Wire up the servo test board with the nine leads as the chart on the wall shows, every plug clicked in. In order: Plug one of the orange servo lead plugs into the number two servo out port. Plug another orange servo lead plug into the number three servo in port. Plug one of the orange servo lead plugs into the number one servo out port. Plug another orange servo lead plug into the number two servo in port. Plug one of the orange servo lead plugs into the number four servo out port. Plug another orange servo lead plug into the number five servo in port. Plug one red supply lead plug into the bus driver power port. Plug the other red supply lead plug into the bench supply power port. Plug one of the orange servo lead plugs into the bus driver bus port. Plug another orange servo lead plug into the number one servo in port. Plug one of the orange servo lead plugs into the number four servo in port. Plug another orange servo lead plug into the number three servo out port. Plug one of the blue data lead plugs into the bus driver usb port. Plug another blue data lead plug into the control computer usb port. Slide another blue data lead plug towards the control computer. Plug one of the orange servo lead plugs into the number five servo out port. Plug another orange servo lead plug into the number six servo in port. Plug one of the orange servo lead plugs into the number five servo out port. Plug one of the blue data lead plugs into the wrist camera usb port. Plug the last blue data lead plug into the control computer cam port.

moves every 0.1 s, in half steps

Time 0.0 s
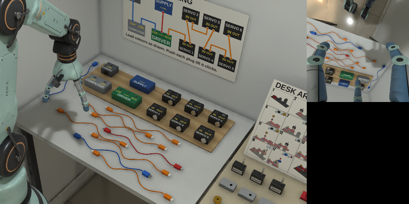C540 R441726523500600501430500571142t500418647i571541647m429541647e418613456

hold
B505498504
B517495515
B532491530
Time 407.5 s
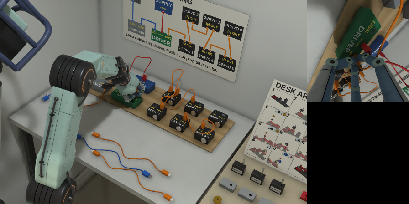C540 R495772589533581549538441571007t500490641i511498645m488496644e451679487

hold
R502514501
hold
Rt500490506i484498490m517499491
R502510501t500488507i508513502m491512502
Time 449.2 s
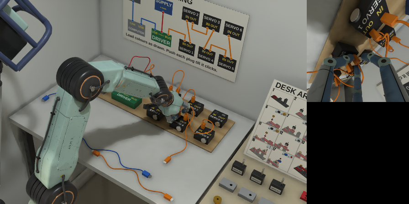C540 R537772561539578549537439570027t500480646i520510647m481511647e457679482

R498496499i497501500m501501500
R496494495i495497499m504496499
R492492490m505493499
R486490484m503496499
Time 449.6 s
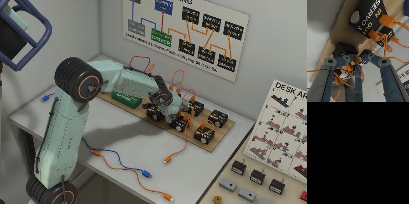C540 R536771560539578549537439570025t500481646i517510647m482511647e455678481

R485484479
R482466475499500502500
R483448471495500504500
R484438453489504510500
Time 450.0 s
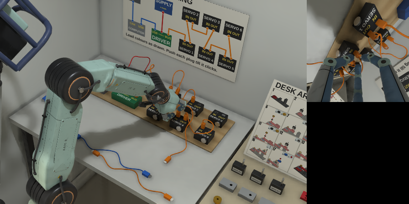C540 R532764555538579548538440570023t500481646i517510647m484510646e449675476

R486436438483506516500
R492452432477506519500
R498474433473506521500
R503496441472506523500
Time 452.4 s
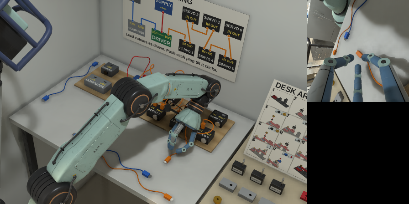C540 R531777517455570444544572554023t500481646i517510647m484510646e491710504

hold
hold
hold
R489510484500498500500t500499500i501501500m499501500
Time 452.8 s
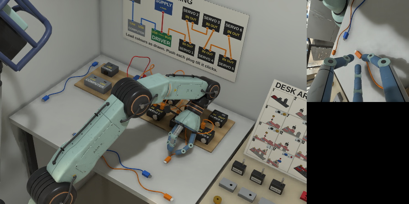C540 R531779516455570444543572554023t500481646i517510647m484510646e492711504

R478522470
R484524476
R494520491m499500500
R498516499
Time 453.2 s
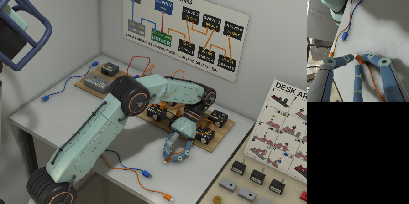C540 R528783512455569443543572554025t500480646i518510647m483510646e490708502

R500508500
R500504500
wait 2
R501504498t500504500i496499500m504499500
hold
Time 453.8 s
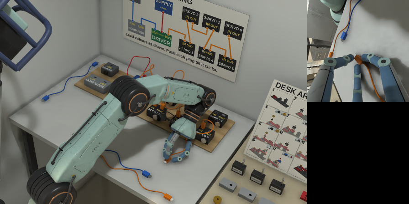C540 R528784512456570444543572555020t500482646i516508646m484508646e490708503

R500506500t500504500i496499500
R500506500t500504501i496499501m503499501
R500508500t500504500i500502501m499502501
R498510499t500505500
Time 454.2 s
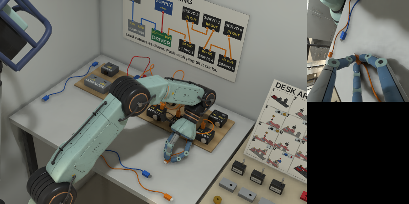C540 R528785512456570444543572555012t500487647i513504646m486504646e490708503

R498512499t500506500
R498512499t500505500
R499514497t500505497i493500498m507501498
R499516497
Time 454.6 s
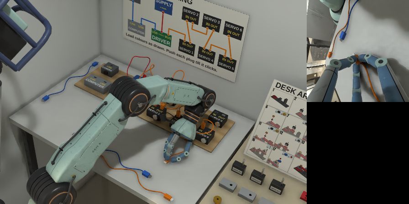C540 R528785512456569443543572554010t500488647i513502645m486503645e490708503

R499516497
hold
hold
Rt500491500
Rt500488499
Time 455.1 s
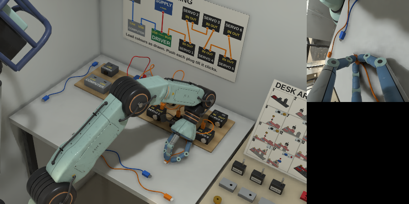C540 R528786512456569443543572554012t500484646i512500644m487500644e491709503

Rt500489498
Rt500494499i494505499m505505500
Rt500502501
Rt500505502i495506500
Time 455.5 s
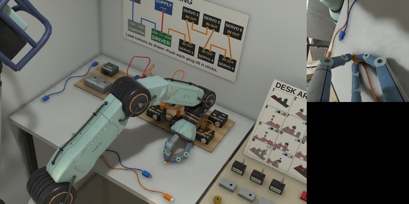C540 R528786512456570444543572555016t500477646i512499644m487499643e490709503

hold
hold
hold
hold
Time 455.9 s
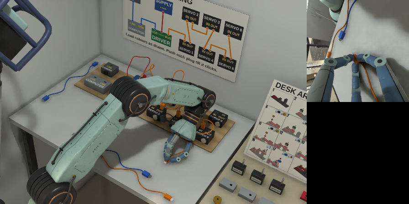C540 R528786512456570444543572555014t500480647i512499644m487499643e490709503

R498510499t500506500i501509503m498509504
R498512499
R498514499t500501499i500508502m499509503
Rt500511494i488501495m512502496
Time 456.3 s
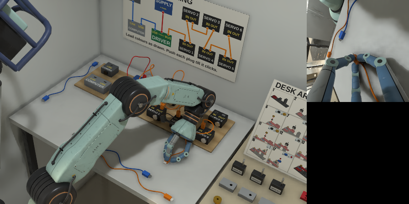C540 R528786512456569443543572554013t500482647i512499644m487499643e491709503

R499516497t500521488i476494486m523495487
Rt500528482i468490477m531491478
Rt500527483
hold
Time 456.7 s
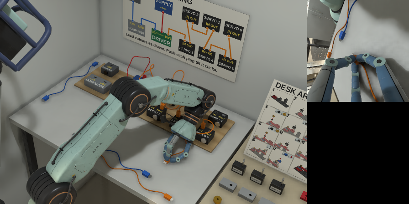C540 R528786512455569443543573554010t500485645i511498643m488498642e491709503

Ri470491478
hold
Rt500508495
Rt500488500
Rt500488499
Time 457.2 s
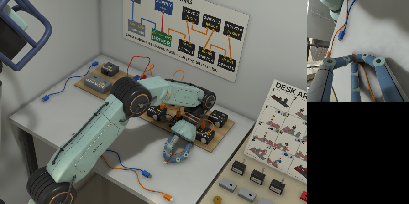C540 R528787512455569443543573554016t500478645i511494642m488494641e491710503

Rt500487499i470494479m529495481
Rt500493499i470498480m529499482
R498502499t500502500
hold
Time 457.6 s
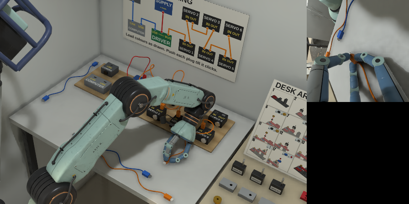C540 R528788512456570443543572554022t500472644i511492641m488492641e491709503

hold
hold
hold
R498492499
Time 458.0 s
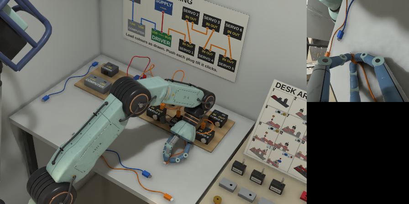C540 R528788512456570443543572555020t500474644i511492641m488493641e491709503

R500480500
R500472500
R500468500
R500464500
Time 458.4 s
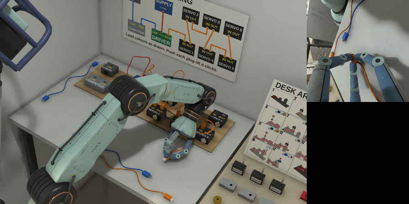C540 R528781512456570444543572555020t500474644i511492642m488493641e489707502

R500464500
R500478500
hold
hold
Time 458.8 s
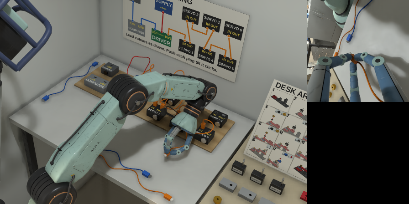C540 R528777512456570444543572555020t500474644i511492642m488493641e488705501

R502468504511498493500
R505436510522498483500
R507424519528498477500
R513430529530498478500
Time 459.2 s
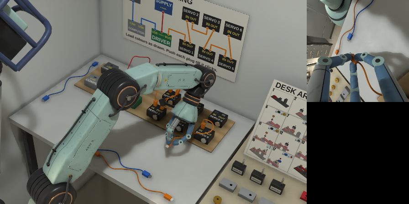C540 R529765515466583455550556566020t500474644i511492642m488493641e482697497

R518434539531498479500
R521440546531498479500
R523446551531498477500
R525454555531498477500
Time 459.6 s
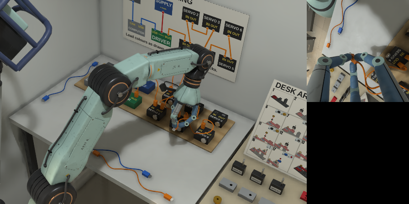C540 R534753526482595475556531577020t500474644i511492642m488493641e476691493

R527460559530498478500
R530464563531498479500
R530472563531498479500
R530478565531498479500
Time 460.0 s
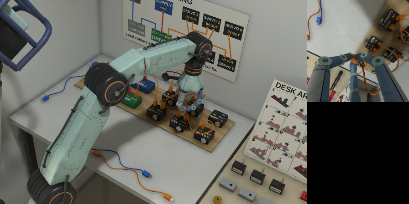C540 R541746540497600497558504582020t500474644i511492642m488493641e474689492

R531484568532498478500
R531490568532496478500
R529494567531496479500
R531500568531498479500
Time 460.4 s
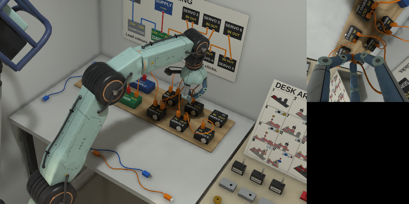C540 R549743556513597520554476581020t500474644i511492642m488493641e472688491

R533510569534498479500
R531520568534498479500
R529530564533498480500
R526540561533498480500
